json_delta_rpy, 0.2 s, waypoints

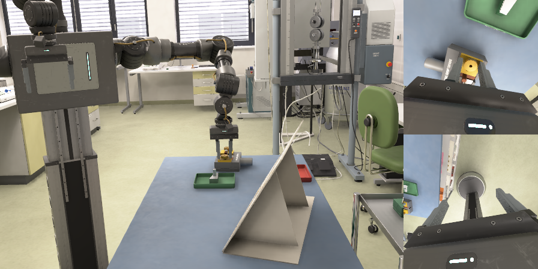R 379 -80 413, 0 0 -100, 0 -100 0, 110. L 275 548 65, 0 0 -100, -43 -90 0, 36. Base. Camera 1673 -184 562, -88 40 -25, 42 90 -4

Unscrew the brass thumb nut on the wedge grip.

{"right": {"position": {"x": -0.1, "y": -0.1, "z": 0.0}}, "left": {"position": {"x": -0.2, "y": -0.3, "z": 0.3}, "rotation": {"roll": 0.0, "pitch": 0.0, "yaw": -17.6}}, "base": {"forward": 0.1, "left": 0.0, "turn_left": 0.0}}
